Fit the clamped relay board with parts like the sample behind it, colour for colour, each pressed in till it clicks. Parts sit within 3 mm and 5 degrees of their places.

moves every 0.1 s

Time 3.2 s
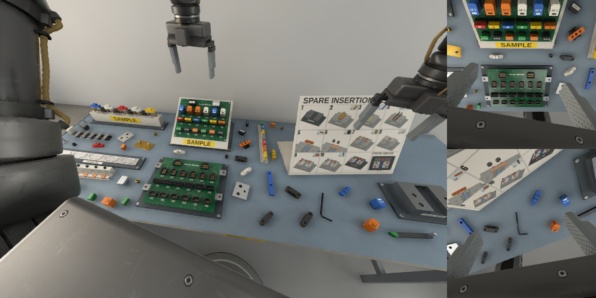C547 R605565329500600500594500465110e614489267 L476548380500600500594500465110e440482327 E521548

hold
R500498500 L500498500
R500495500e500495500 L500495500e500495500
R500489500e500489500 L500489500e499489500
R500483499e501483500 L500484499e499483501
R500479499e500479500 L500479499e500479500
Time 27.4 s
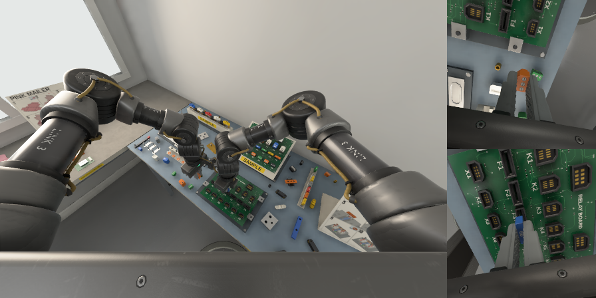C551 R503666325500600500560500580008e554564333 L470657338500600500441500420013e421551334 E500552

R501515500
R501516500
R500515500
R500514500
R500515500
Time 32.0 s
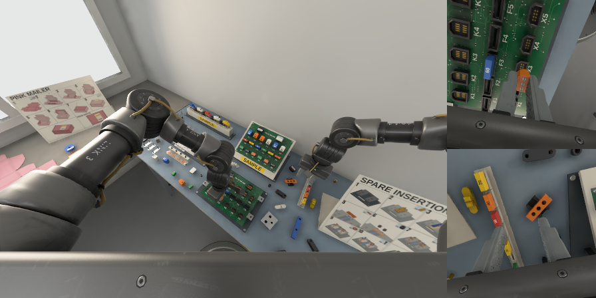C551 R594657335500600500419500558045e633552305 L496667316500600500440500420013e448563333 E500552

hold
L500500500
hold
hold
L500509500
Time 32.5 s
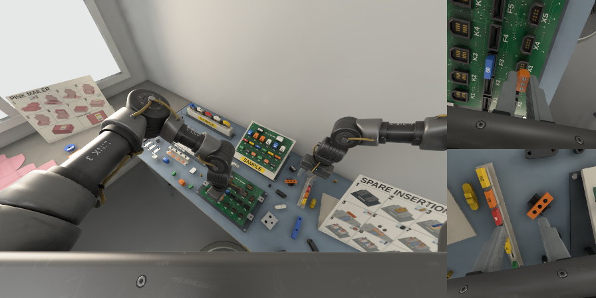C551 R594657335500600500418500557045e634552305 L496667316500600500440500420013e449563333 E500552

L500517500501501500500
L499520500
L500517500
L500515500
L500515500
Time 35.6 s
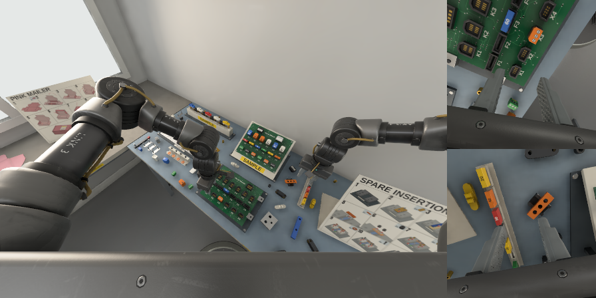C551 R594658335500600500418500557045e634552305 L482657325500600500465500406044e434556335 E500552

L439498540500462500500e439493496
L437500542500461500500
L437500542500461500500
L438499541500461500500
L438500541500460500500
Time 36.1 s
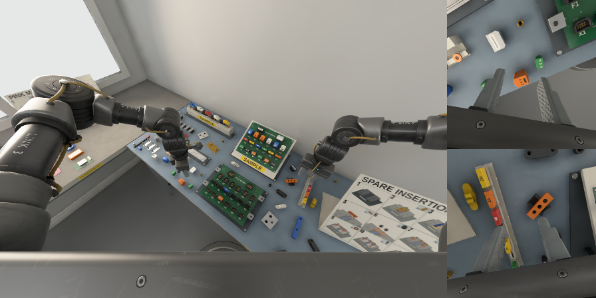C551 R594656335500600500418500557045e634551305 L452655345500600500530500405044e406552331 E500552

L438500541500461500500e464500487
L438501542500461500500
L438500542500462500500
L444501537500465500500
L451499533501469501500
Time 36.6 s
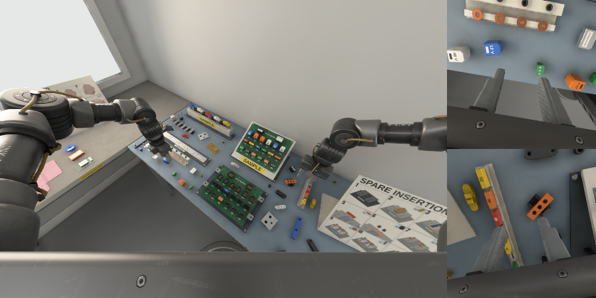C551 R594658335500600500418500557045e634553305 L424658365501600500581499441044e391556324 E500552

L465500524501477501500
L477500515501485501500
L489500507500493500500
hold
hold
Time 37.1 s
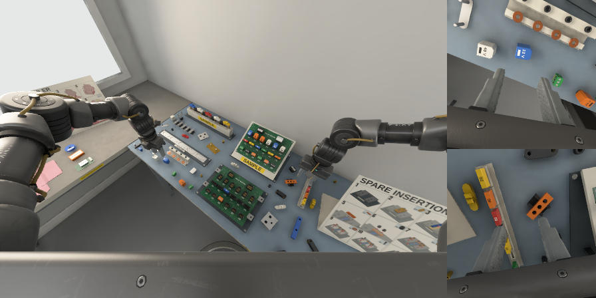C551 R594658335500600500418500557045e634553305 L415658370500600500590500457044e390558324 E500552

hold
hold
R503503498499500501478
R507506497497500501500
R514512494494500502500
R519517492492500502500
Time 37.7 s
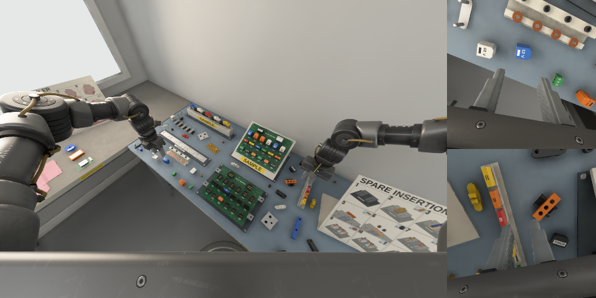C551 R597660334499600497418501557023e635554304 L415658370500600500590500457044e390558324 E500552

R521522490491500502500
R519524490492500502500
R514526491494500501500
R509525493
R503521496
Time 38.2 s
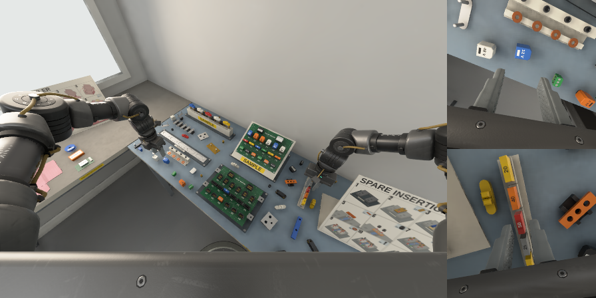C551 R605673329496599485418506557023e634561304 L415658370500600500590500457044e390558324 E500552

R501517497
R499512498
R499508499
hold
hold
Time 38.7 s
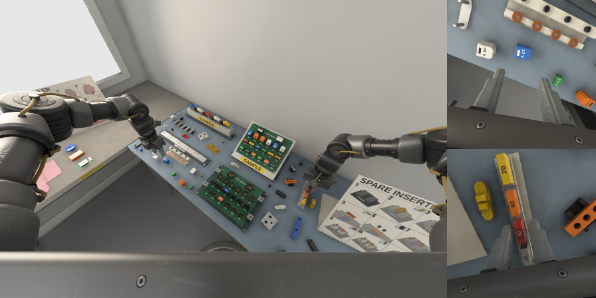C551 R605678329496599485418506557023e633564305 L415658370500600500590500457044e390558324 E500552

hold
R500500500500500500477
hold
hold
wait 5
R501495504 L502508502500499500495
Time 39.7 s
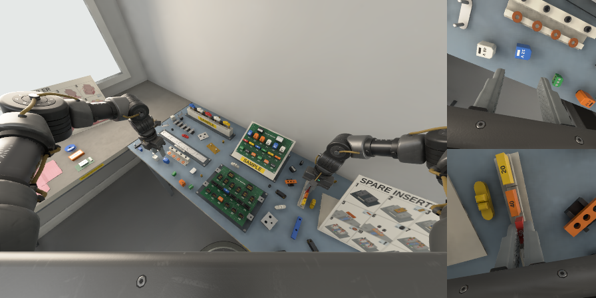C551 R605678329496599485418506557008e633565305 L415658370500600500590500457044e390558324 E500552

R502489510 L503517505
R504479520501500500500 L504531507500498500500
R506471528502500500500 L503540508e520526505
R504465532504498499500 L503543506500498500500e522528505
R497464529504496499500e495476508 L501536504
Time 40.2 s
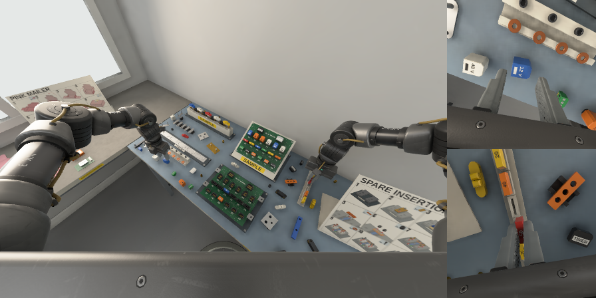C551 R607668337496599487418504557008e632558306 L417670373500600500591500459039e398567326 E500552

R482470519503491499500 L501525501
R467478506502486500500 L500515500
R450489493503480500500
R439495486505477500500
R431500483506475500500e472500523
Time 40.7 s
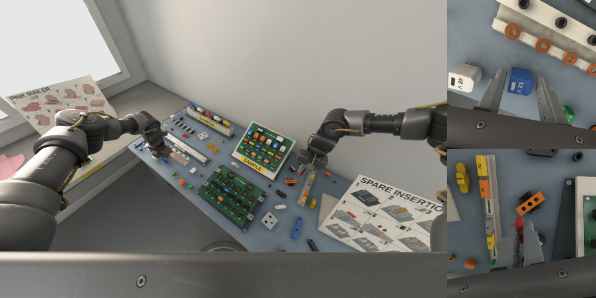C551 R589657341500600494406502534008e626552312 L417679373500600500592500460039e402572326 E500552

R429500484506474501500e466501526
R429500486504474502500e457502529
R429500488502475501500
R428499490501475501500
R427500492500474500500
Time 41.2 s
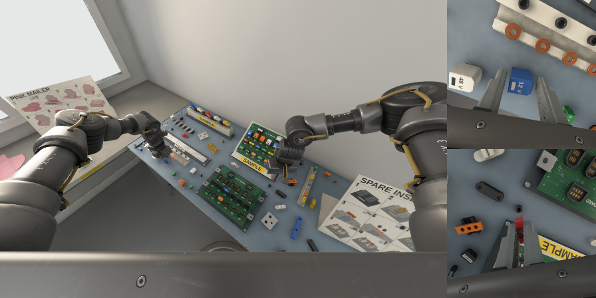C551 R555657334500600500400500491008e604553326 L417679374500600500592500460039e402573326 E500552

R428500495500474500500
R428500497500475500500e431503519
R428500500500475501500e429499514
R427500502500475501500e427500509
R427499505500474500500
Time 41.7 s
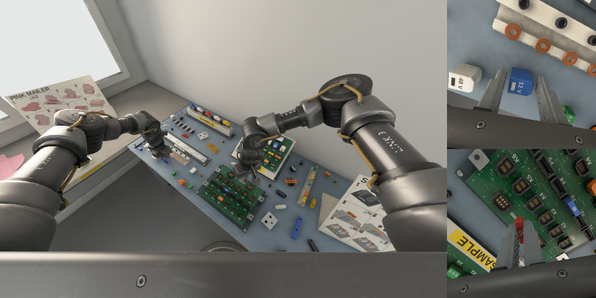C551 R520657333500600500413500450008e571554335 L417679374500600500592500460039e401572326 E500552

R429499506500475500500
R436499507500477501500
R445500507501481501500
R460500507501486500500
R474500505501490500500 L501500500500500500460
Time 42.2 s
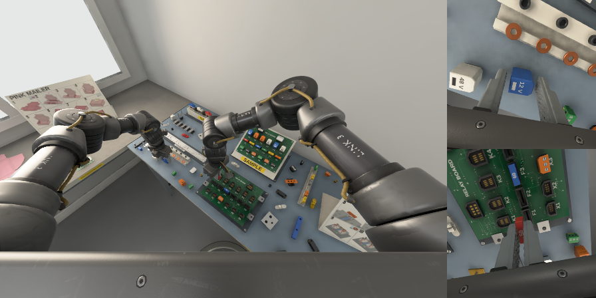C551 R492657336500600499435499424008e542554332 L417679374500600500592500460039e402572326 E500552

R488499503
hold
R501500500
hold
hold
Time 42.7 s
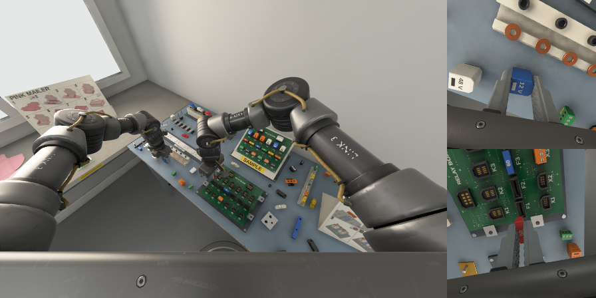C551 R487657337500600500440500420008e539554331 L417679374500600500592500460026e401572326 E500552

hold
hold
R500503500 L500493500
R500507501 L501485500
R499512501 L501472500
R499514501 L501462500500502500500
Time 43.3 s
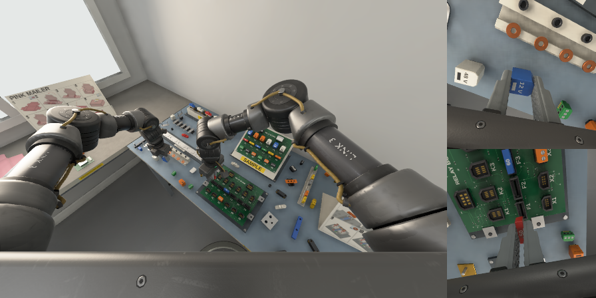C551 R487659338500600500439500421008e538556331 L417673374500600500592500460026e399568326 E500552

R499514500500499500500 L502458501500508500500
R500512500 L505460501500516500500
R500508499 L509470503500528500500e503472505
L511482504500538501500
L513492505499547501500
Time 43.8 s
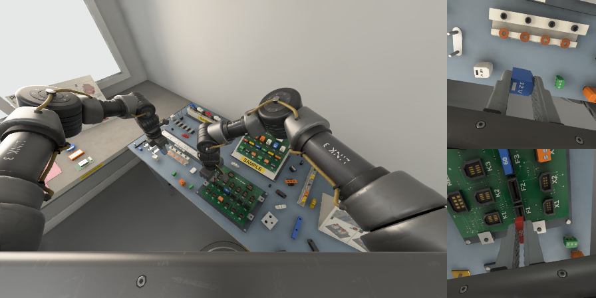C551 R487665338500600500440500420008e537560330 L420658375500600501577500437026e397555327 E500552

L514497505500551500500e514495507
L515499506500553500500e514500506
L515500505500553500500e513502504
L515500504500554500500e513502505
L515499505500555500500e514499504
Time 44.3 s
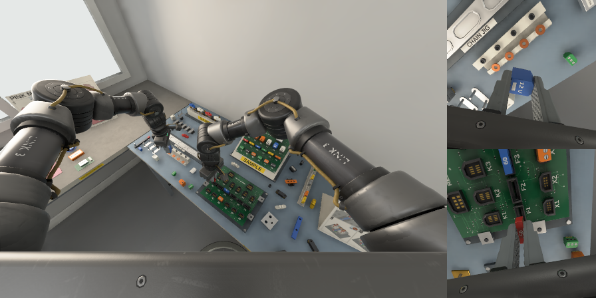C551 R487665337500600500440500420008e537560330 L426657377500600500503500400026e404555330 E500552

L515500506501554500500e513501504
L515500506501553500500e513501504
L514500505500554500500e514501503
L514500505500554500500e515502505
L515499505500554500500e515502504
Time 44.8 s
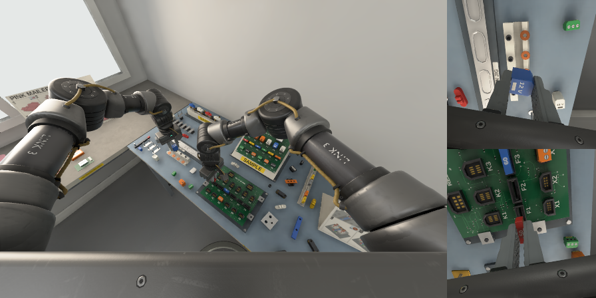C551 R487665338500600500440500420008e537560330 L434657380500600500418500443026e411555332 E500552

L515500505500554500500e516502504
L515499505500554500500e515503503
L515500505500554500500e515505502
L515500505500554500500e515505501
L515500505500554500500e517502502
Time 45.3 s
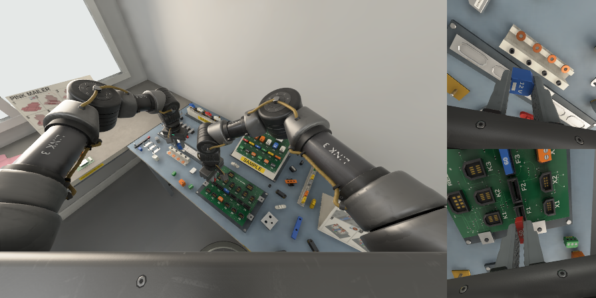C551 R487665338500600500440500420008e537560330 L441657383500600500405500531026e419557334 E500552

R500500500 L514499506500553500500e518500502
L515499506500554500500e518502501
L514500505500553500500e516504500
L515500504500554500500e517504502
L514500505500554500500e518503501
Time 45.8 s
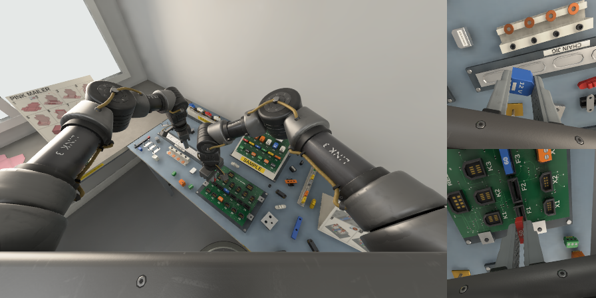C551 R487665338500600500440500420008e537560330 L448657385500600499465500594026e427558334 E500552

L514499506500553500500e519504500
L513500505500548500500
L511500504500541500500
L508500502500530500500
L506499502500520500500
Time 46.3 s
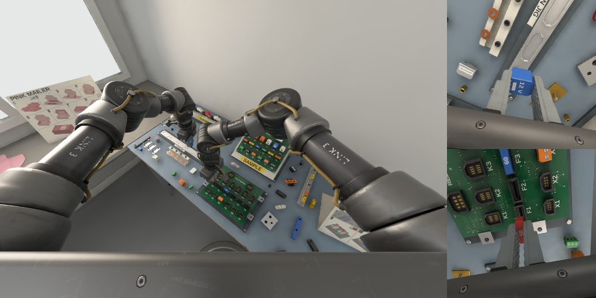C551 R487665338500600500440500420008e537561330 L454658387499600500538501593026e435558335 E500552

L502499501500510500500
hold
hold
hold
R501502500498500497500
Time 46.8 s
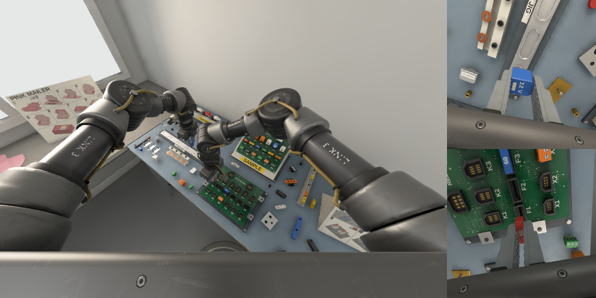C551 R487665338500600500440500420008e537561330 L455657388499600500546501589026e436558335 E500552

R502505499495500494500
R502506498494501491500e477513491
R501506498494501492500e480513490 L500500500
R500507498496500495500e486511492
R501508499e491509496
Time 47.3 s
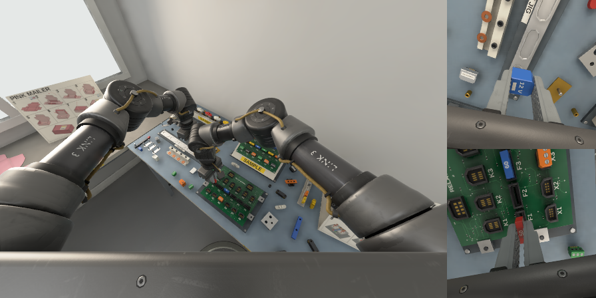C551 R488668337511599491440500420008e529565327 L455657388500600500546501589026e437558335 E500552

R501509499500500499500
R501507500
R500506500
R499507499
R500508500e501511498
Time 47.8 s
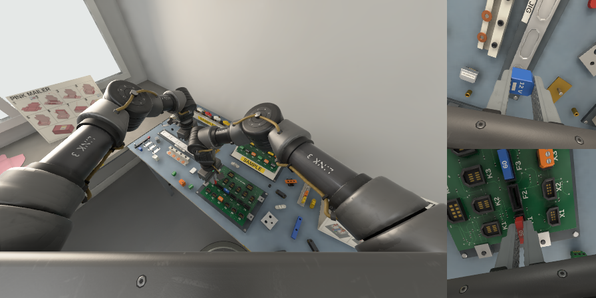C551 R488671337512599492439500420008e527568326 L455657388499600500546501589026e436558335 E500552

R500509500e501513498
R501507499e503510499
hold
hold
R500506500
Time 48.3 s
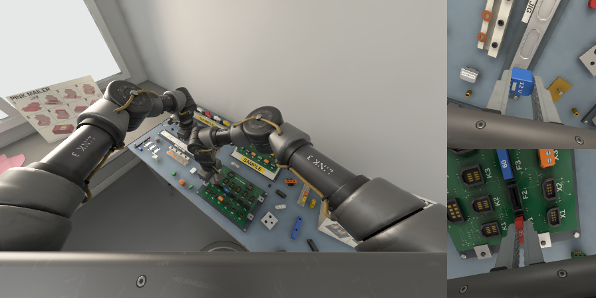C551 R488671337512599492440500420008e528570326 L455657388499600500546501589026e436558335 E500552

R499506501
hold
hold
R500506500
hold
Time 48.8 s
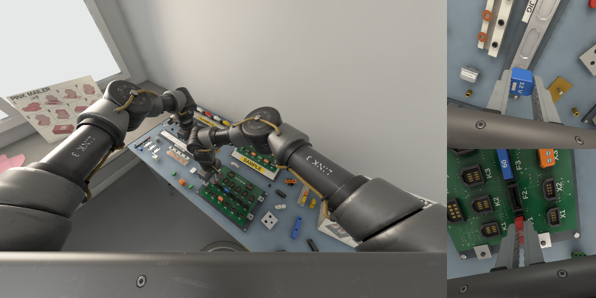C551 R488671338512599491440500420008e527570326 L455657388499600500546501589026e436558335 E500552

hold
hold
R500503500
R500500500500500501510
hold
hold
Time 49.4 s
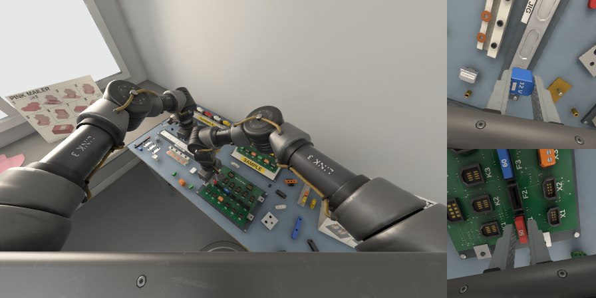C551 R488671337511599491440500420018e528570325 L455657388499600499546501589026e436558334 E500552

hold
hold
R500500500502500503500
R500500500505500506500
R500499501506500508500
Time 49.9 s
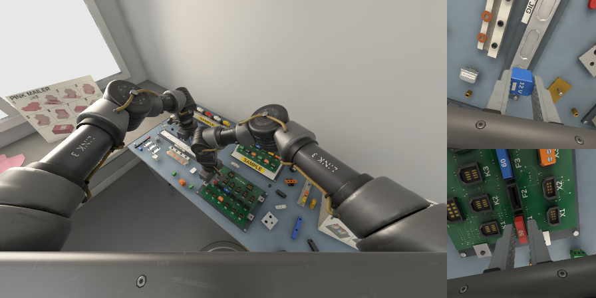C551 R488671337508600494440500420018e532570327 L455657388499600500546501589026e437558335 E500552

R500499500506500509500
R500499500504500506500
hold
hold
R500500500500500500482
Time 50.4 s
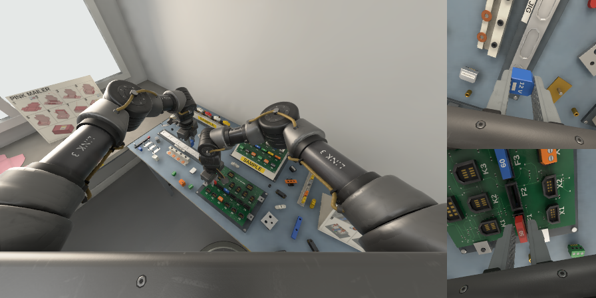C551 R487671337500600500440500420018e539569329 L455657388499600500546501589026e436558335 E500552

hold
hold
hold
hold
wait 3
R500504500
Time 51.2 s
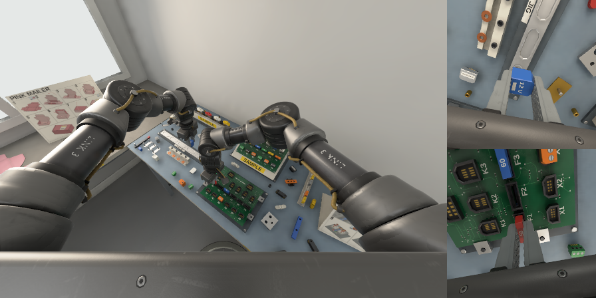C551 R488671337499600500440500420008e539569329 L455657388499600500546501589026e436558335 E500552

R500507500500500499500
R500512500
R500516500
R500517500
R500517500
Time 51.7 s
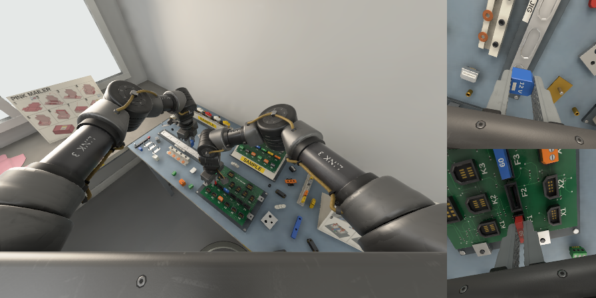C551 R487673338500600500440500420008e537571330 L455657388499600500546500589026e436558336 E500552

R501515500
R502516499
R501516499
R501515500
R501512500
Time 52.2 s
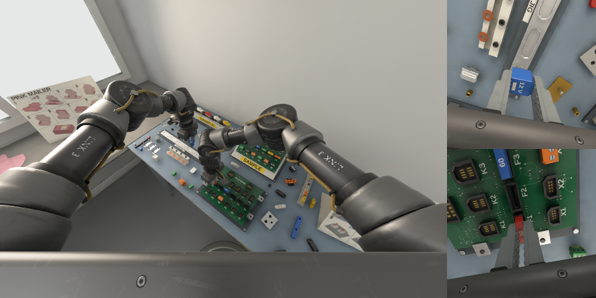C551 R487673338500600500440500420008e538571330 L455657388499600500546500589026e436558336 E500552

R501508500
R501503500
R501498500
R501497500
hold
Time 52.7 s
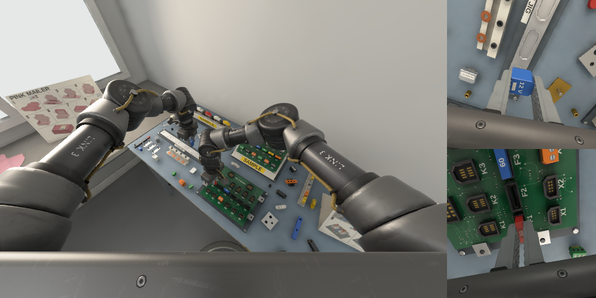C551 R488672337500600500440500420008e539570329 L455657388499600499546501589026e436558334 E500552

hold
hold
hold
R500497499500500500510
hold
hold
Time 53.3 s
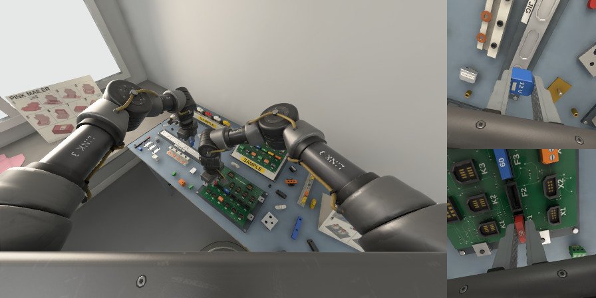C551 R487672337500600500440500420018e539570329 L455657388499600499546501589026e436558335 E500552

hold
R500500500
R500496501
R500489501
R503477499500504500500
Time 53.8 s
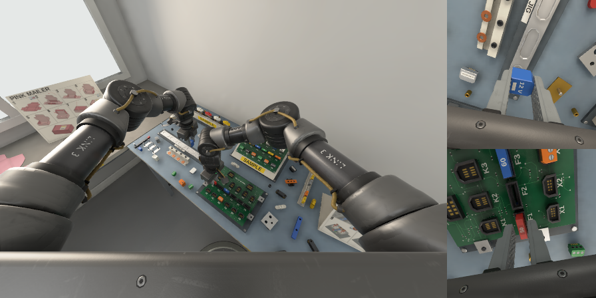C551 R488671337500600500440500420018e539569329 L455657388499600499546501589026e436558335 E500552

R507469496500509500527
R516469492500519500500
R525475488500530500500 L501499499
R535486485500542500500e537497507 L505499495500501500500
R541494483500550499500e539495506 L512499490
